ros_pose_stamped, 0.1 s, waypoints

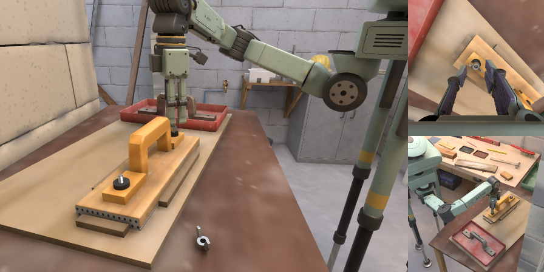R 587 353 998, 0 0 -100, -80 60 0, 38. Base. Camera 266 811 1169, 42 -82 -38, -88 -47 2
pose: {position: {x: 0.5873, y: 0.3534, z: 0.9978}, orientation: {x: -0.448, y: 0.894, z: 0.000, w: 0.000}}
gripper: {position: 0.0382}
base: {forward: 0.0000, left: 0.0000, turn_left: 0.000}

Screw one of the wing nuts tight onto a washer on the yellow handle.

pose: {position: {x: 0.5874, y: 0.3532, z: 0.9979}, orientation: {x: -0.641, y: 0.767, z: 0.000, w: 0.000}}
base: {forward: -0.0002, left: 0.0001, turn_left: 0.000}
